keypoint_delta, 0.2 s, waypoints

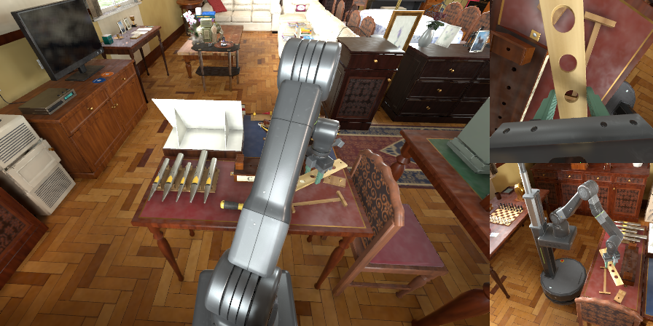R 274 654 619, 0 100 0, 49 0 -87, 49. Base. Head 0 43. Camera 796, 0 68 73, 100 0 0

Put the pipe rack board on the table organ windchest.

R469490519491500482508500518 B500500500
